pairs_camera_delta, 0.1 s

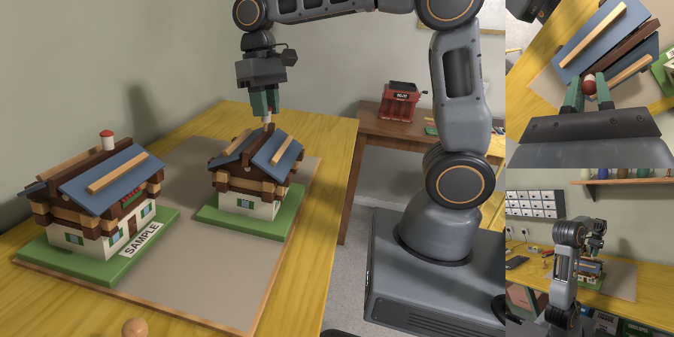R 27 -125 744, 13 96 24, -75 25 -61, 22. Base. Camera 1289, 6 -90 -44

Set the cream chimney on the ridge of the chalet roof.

position x=+0 y=+3 z=+1 grip=-20
